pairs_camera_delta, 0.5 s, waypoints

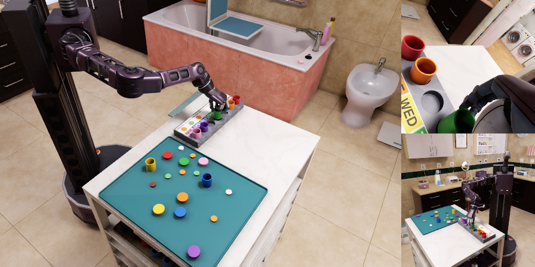R 75 -98 1221, -1 74 67, 98 15 -16, 28, tips 14 16 105, 20 57 106, 5 57 105, -8 35 47, -18 35 43. Base. Camera 823, 1 -74 -67

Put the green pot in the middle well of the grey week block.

position x=-1 y=+12 z=+8 rotation rx=-1.3 ry=-0.1 rz=+0.1 grip=-15 thumb thumb_x=+0 thumb_y=+16 thumb_z=-3 index index_x=-1 index_y=-8 index_z=-2 middle middle_x=+0 middle_y=-9 middle_z=-3 ring ring_x=+0 ring_y=+1 ring_z=-1 little little_x=+0 little_y=+0 little_z=+0
